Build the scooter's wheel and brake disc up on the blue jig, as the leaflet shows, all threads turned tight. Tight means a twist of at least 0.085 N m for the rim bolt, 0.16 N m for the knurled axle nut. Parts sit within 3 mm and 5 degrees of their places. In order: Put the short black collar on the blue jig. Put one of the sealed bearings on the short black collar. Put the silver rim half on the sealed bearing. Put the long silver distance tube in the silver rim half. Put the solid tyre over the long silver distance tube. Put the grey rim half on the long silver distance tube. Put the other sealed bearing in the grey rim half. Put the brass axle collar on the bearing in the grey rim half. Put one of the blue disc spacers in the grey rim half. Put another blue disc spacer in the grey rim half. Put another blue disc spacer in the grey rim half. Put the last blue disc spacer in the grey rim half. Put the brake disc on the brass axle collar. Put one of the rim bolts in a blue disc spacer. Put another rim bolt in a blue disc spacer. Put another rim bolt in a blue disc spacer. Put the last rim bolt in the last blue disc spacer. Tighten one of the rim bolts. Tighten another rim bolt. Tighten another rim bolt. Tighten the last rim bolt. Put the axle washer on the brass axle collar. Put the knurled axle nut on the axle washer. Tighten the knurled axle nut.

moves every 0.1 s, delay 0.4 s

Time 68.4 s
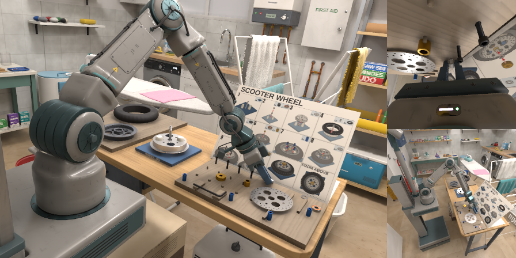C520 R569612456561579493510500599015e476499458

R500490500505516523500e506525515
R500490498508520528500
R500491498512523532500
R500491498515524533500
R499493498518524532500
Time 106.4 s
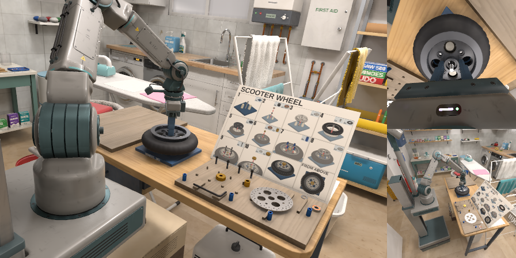C520 R485599505500600501485499599037e428491460

R499500500500499500500
hold
R499500499500499500500
R499500499
R500499498
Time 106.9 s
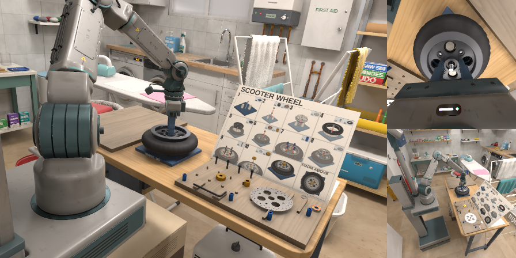C520 R485599505500600500484500599037e428491460

hold
R501499499500501500500
R501499500
R501499501500501500500
R500499501500501500500
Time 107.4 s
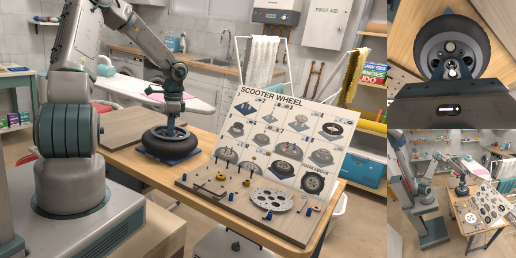C520 R484599505500600500483500599037e427491460

R499499502500502500500
R499499501
R498499499
hold
R499499498
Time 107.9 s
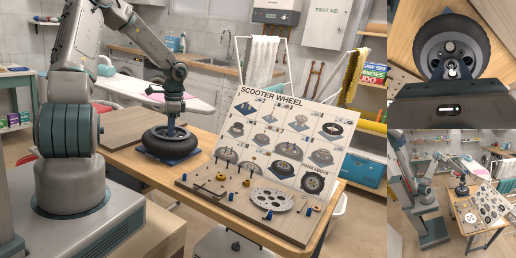C520 R485599505500600500485500599037e428491460

R500499498
R502499498
R502499499
R502499500
R501499501500499500500
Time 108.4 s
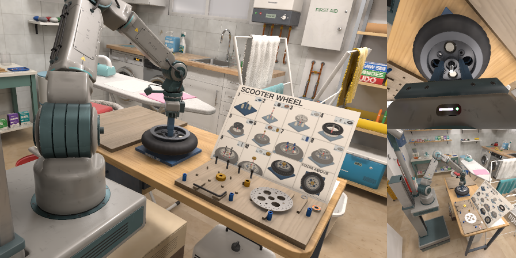C520 R484600505501600500486500599037e427491460

R500499502
R500500501
R499501499
hold
R500501499
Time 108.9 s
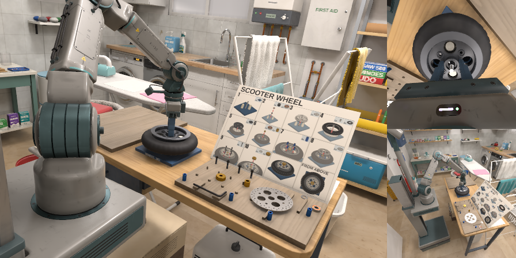C520 R485600505500600500485500599037e428491460

hold
hold
hold
R500502500
R500505500
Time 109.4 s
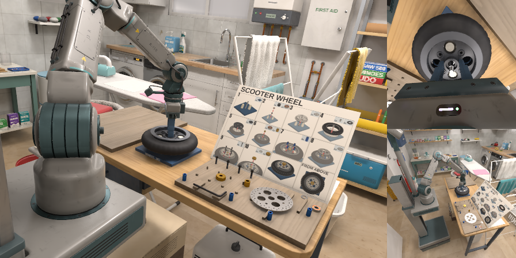C520 R485601505500600500485500599037e428492461

R500506500
R499504499
hold
hold
R500504500499500501510
hold
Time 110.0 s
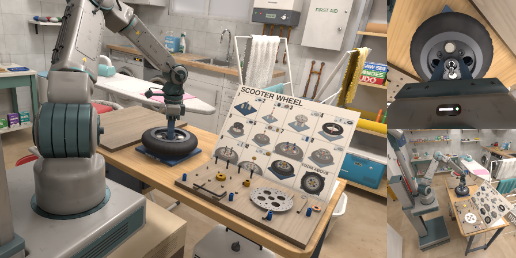C520 R485602505500600500485500599037e428492462

hold
hold
hold
hold
R500489500
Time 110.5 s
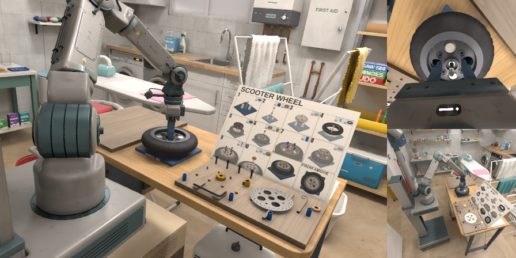C520 R485603505500600500485500599047e428493462

R500476499
R501464498e494485484
R506459496500500500489e496484483
R518463488500501500500e504484483
R532471478e515486486
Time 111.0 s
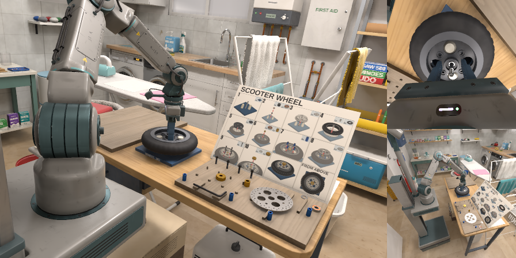C520 R485602505500600499485501599047e428492462

R545483468500501500500e523490491
R552493463500501500500e529494496
R555501460e533499500
R555505460500501500500e535503502
R555509461e538506504
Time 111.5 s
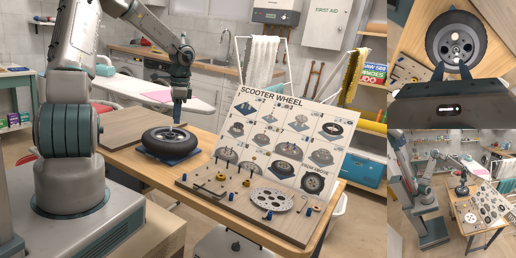C520 R491584500500600500486500599036e430485453

R555511461500501500500e540508505
R555513461
R554514461500502500500
R553515462
R553516462
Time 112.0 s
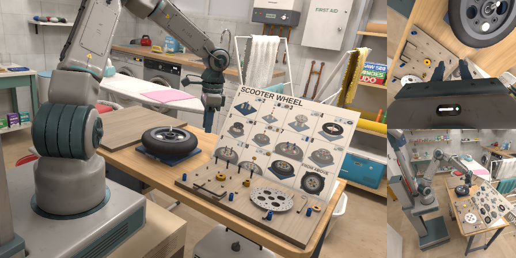C520 R519584480500600500488500599036e447484453

R553517462500501499500e546522498
R554517461e547524496
R553517462500501499500e548526492
R554517462500501500500
R553517461500501500500
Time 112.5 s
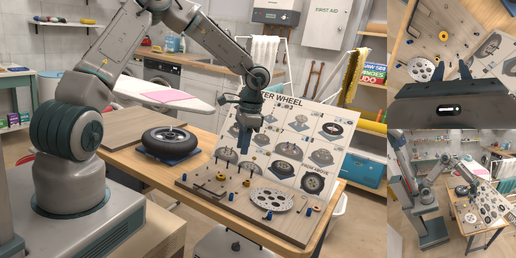C520 R547592460499600500490500599036e471491453

R553517462500501499500
R548516465500502499500
R543514470
R532510477e527524484
R522507485
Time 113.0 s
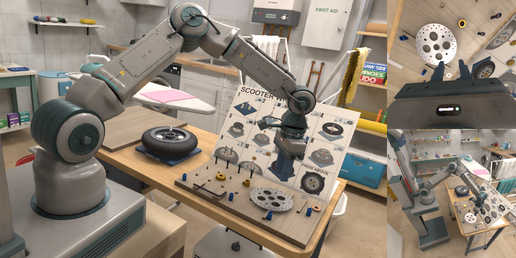C520 R574601440499600500491500600036e496505447

R510503493
R503501498
R500500500
hold
R500501500
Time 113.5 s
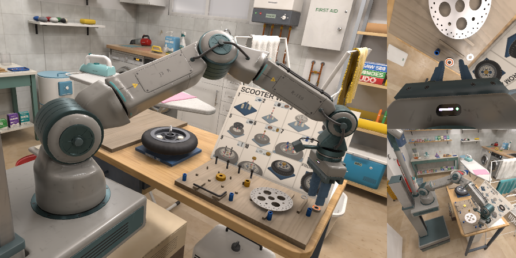C520 R594607426499600500493500600036e513518438

R499505499500501500500
R499510498
R499512498
R500511499
R500507500
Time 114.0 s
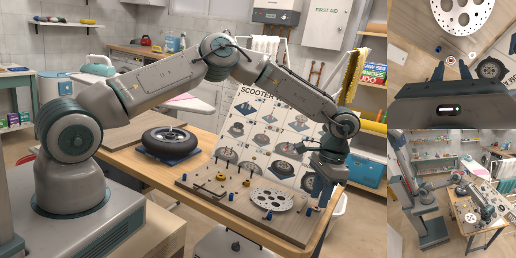C520 R595608425500600500493500600036e513519437

R500504500
hold
hold
R500500500500500500464
hold
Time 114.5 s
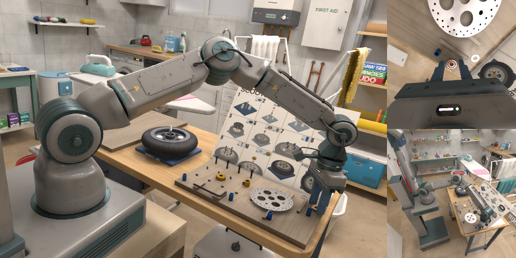C520 R595613425500600500494500600036e514521437

hold
hold
hold
hold
R500490500
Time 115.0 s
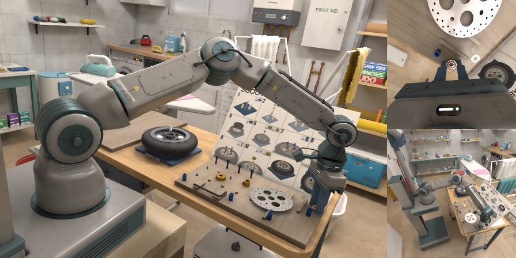C520 R595613425500600500494500600024e514521437

R498480502
R488474509
R475476517
R461480528e465471523
R452484536e457470526
R446487540e453471525
R445489540e452472521
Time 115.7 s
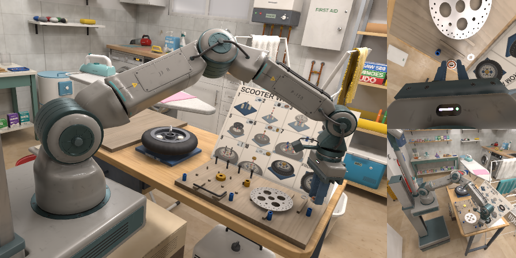C520 R592605427500600500494500600024e512517438

R444491539e451475518
R444492540e451478515
R444492540e451480512
R445491540e452481509
R445491540e453484506
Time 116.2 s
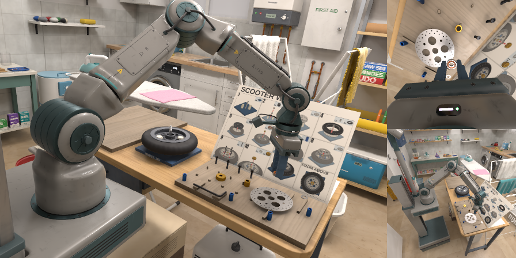C520 R566598446500600500494500600024e490501449

R445491540e453486504
R444491540e454488502
R445491540e456490500
R445492540e458492499
R445492540e459494498
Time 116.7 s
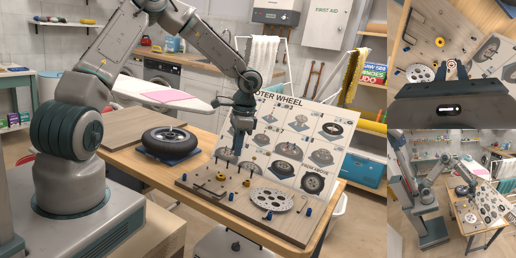C520 R537594466500600500494500600024e465491455

R445492540e461496498
R446492540e463498497
R449492537e467500498
R455493532
R466495524500500500500
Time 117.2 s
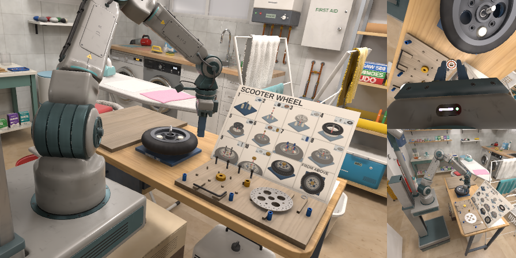C520 R509589487500600500494500600024e442486456

R478497517
R489498508
hold
R500500500
hold
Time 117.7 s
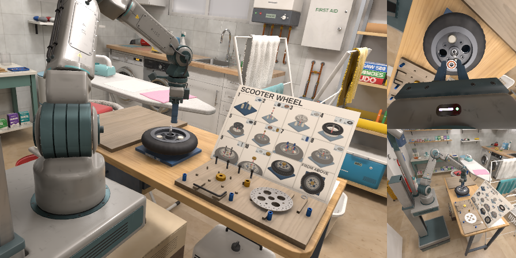C520 R486586503500600500494500600024e427486455

R500501500
R500508500
R501514500
R501514500
R501508500
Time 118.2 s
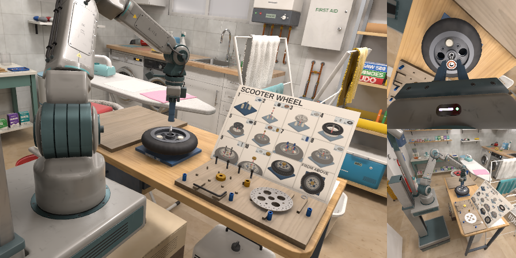C520 R484586505500600500494500600024e425486455

hold
R499501500
hold
R499502499
R500502499
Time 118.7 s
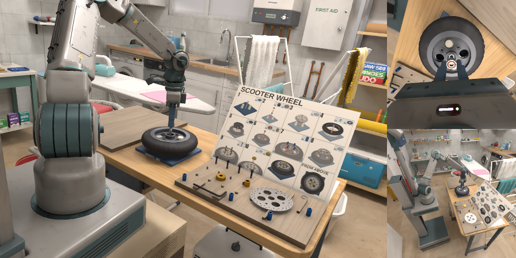C520 R485591505500600500494500600024e426488457

R501502500
R501502500
hold
R500500500
hold
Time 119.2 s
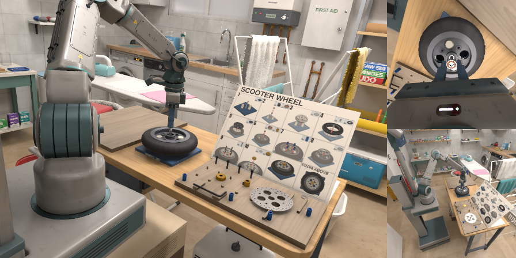C520 R484592505500600500494500600024e426488457

R500501500
R500509500
R500517500
R500520500
R500516500
R500509499
hold
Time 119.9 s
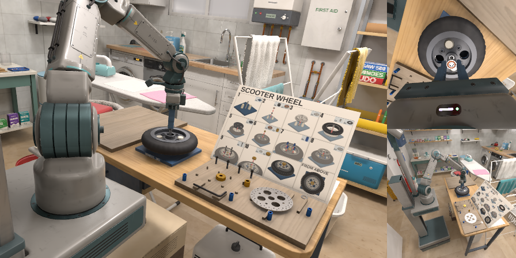C520 R484593505500600500494500600024e426489458

hold
R500500500
R500500500500500500510
R500500500500500500509
hold
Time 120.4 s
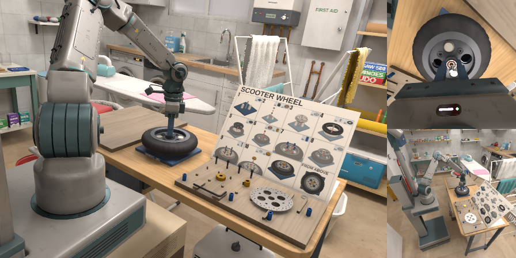C520 R484600505500600500494500600024e427492461

hold
R501498500
R501490500
R501481499e496494493
R502472497500501500500
R507468494500504500495
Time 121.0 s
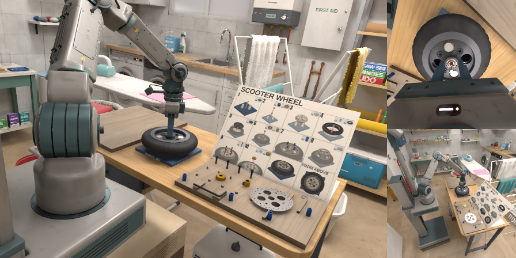C520 R484600505500600500494500600033e427492461

R519472485500507500500
R530481474500508500500
R540493465500509500500
R545501461500509500500e524498501
R547508460500509500500e527503505
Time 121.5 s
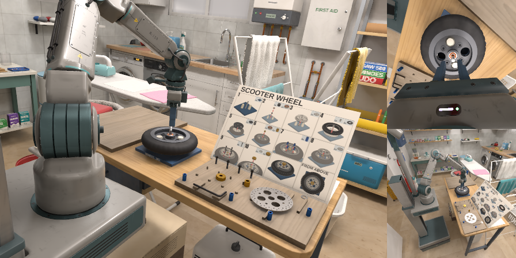C520 R487588503500600500498500600028e426488456

R547512460499509500500e530505507
R546515460500509500500e534507507
R546516460500509500500
R546517460500509500500
R546517460500509499500
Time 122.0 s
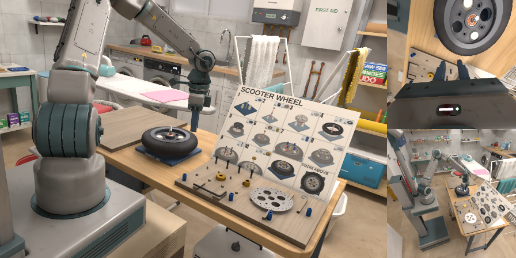C520 R508587484500600500513500599028e436485454

R546517461500509499500
R544517461500509500500e541518504
R540517465500509500500
R533517471500509500500
R522515481500507499500
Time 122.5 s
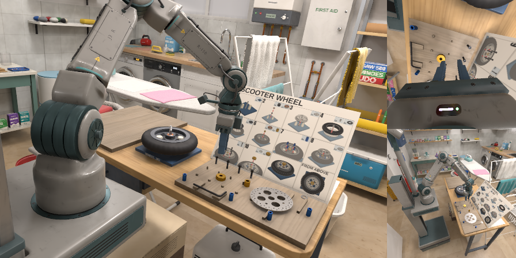C520 R532595464500600500529500596028e456489457

R513514489500505499500
R505509496
R502503498500501500500
hold
hold
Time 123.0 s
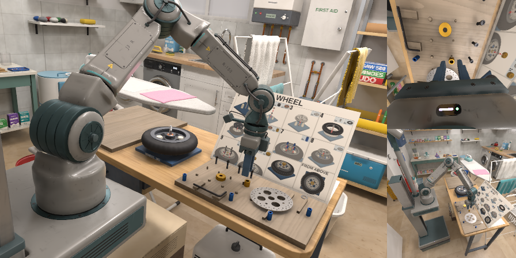C520 R549604449500600500543500590028e475498457

R500506501
R501513501
R501516500
R500514500
R499508500
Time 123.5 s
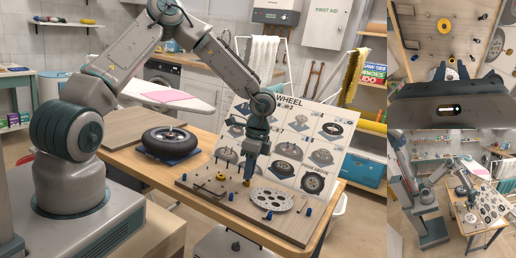C520 R549606448500600500544500590028e477499457

R500504500
hold
hold
R500499500500500500472
hold
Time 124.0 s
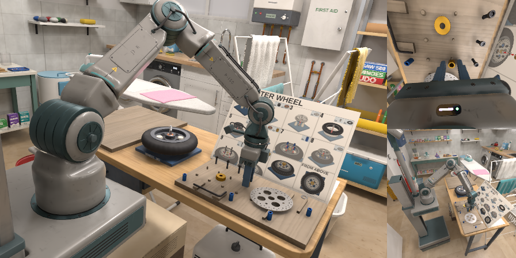C520 R550612449500600500544500590028e479502459

R500500500
hold
hold
hold
R499491500
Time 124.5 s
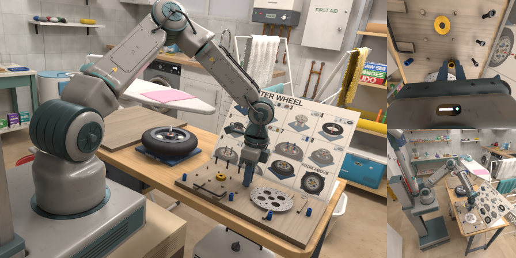C520 R550612449500600500544500590017e479502459

R498482502
R490475509
R479476518e471486503
R467478528
R458480536
R454483540
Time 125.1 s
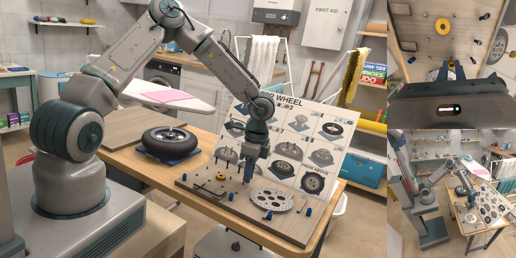C520 R549607449500600500544500590017e478500458

R452486541e453490503
R452487541e454493503
R452487541
R452487541
R453488541
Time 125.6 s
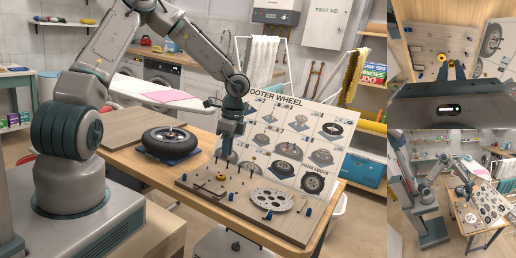C520 R530597466500600500544500590017e458492459

R452487542
R453488541e464503498
R457489537500500500500
R463491532
R473492524
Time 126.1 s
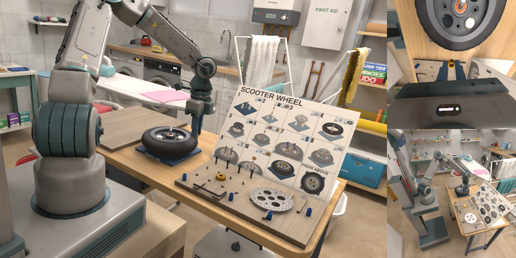C520 R505590487500600500544500590017e436489459

R482495516
R490497508
hold
hold
hold
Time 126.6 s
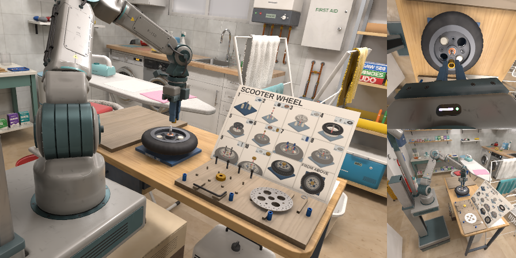C520 R486585503500600500544500590017e421490458

R500508500
R500515500
R501514500
R502508500
R500503500
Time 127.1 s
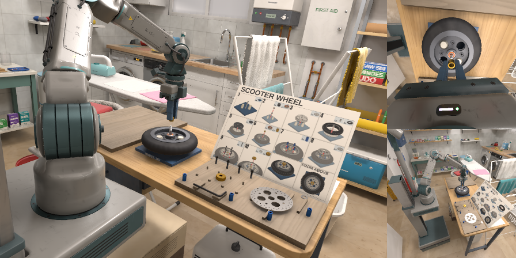C520 R485585505500600500544500590017e420490457

R499501501
R499501500
R499501499
R499502499
R500502500
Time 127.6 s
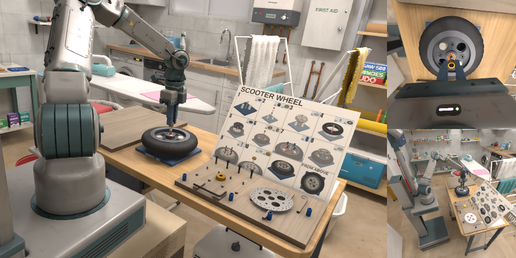C520 R485590505500600500544500590017e421492460

R500502500
hold
hold
hold
R501506500
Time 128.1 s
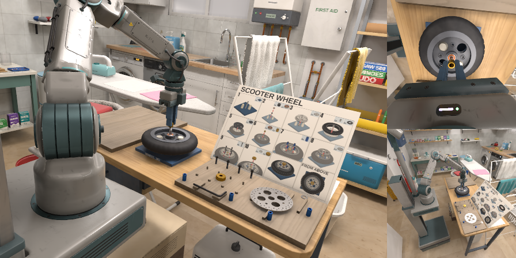C520 R485591505500600500544500590017e421492460

R501513500
R500517500
R500515500e499509508
R500511500e499507507
R500507500
hold
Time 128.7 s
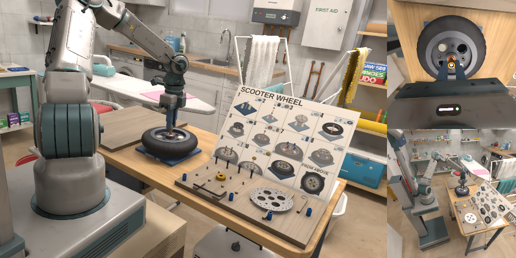C520 R485594505500600500544500590017e421493461

hold
R500502500499500500510
R500502500500500500508
R500502500500500500500
hold
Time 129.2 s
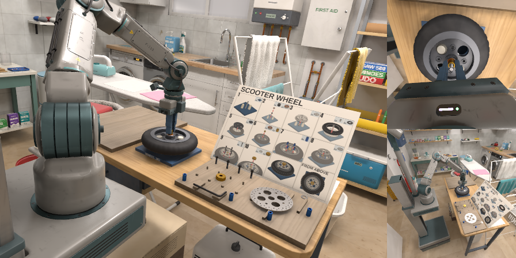C520 R485598505500600500544500590017e421496463

R500497499
R500488500
R500478500
R501471499
R503471496500500500497
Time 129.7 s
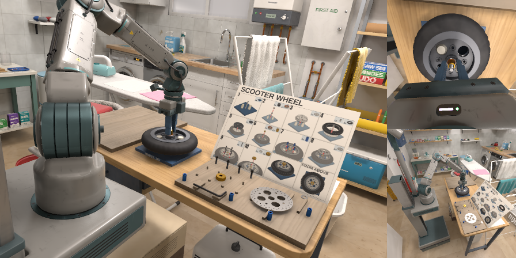C520 R485599505500600500544500590025e421496464

R510479485
R518489472
R527500459e514489491
R533507450e520491493
R536512445e525492494
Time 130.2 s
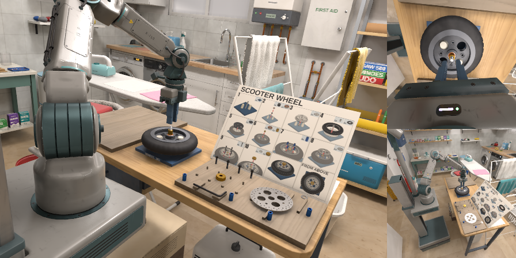C520 R485587504500600500544500590022e421491459

R536515444
R536516444
R536516445
R536516444
R536516444e541502499
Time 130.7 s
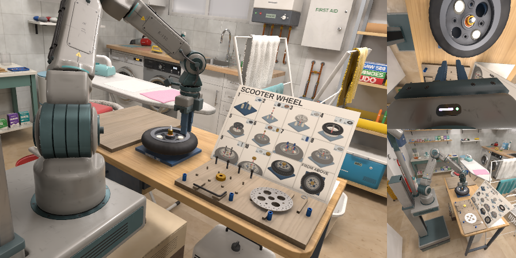C520 R501589480500600500544500590022e429485454

R536516444e544505499
R536516445e546507496
R533514449e545508493
R529512455e540508493
R522509466
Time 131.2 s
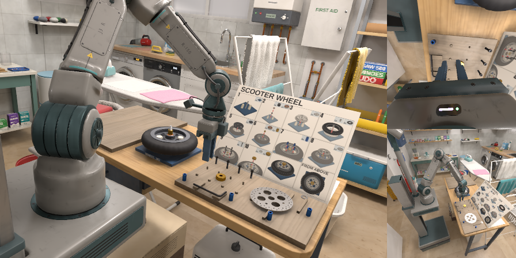C520 R519597451500600500544500590022e449483451

R515507477
R508503488
hold
hold
hold
